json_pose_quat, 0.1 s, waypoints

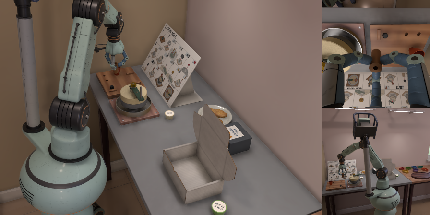R 405 310 173, 1 1 -100, 75 66 1, 18, tips 0 -17 131, 15 8 131, -15 8 132. Base. Camera -474 -962 1082, 55 58 -60, 74 -67 3
{"arm": {"position": [0.405, 0.310, 0.173], "rotation": [0.004, 0.413, 0.911, 0.005], "gripper": 0.018, "thumb": [0.000, -0.017, 0.131], "index": [0.015, 0.008, 0.131], "middle": [-0.015, 0.008, 0.132]}, "base": [0.000, 0.000, 0.000]}

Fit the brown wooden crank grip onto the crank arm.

{"arm": {"position": [0.389, 0.218, 0.211], "rotation": [0.005, 0.414, 0.910, 0.008], "gripper": 0.003, "thumb": [0.000, -0.010, 0.127], "index": [0.005, 0.002, 0.124], "middle": [-0.004, 0.002, 0.124]}}
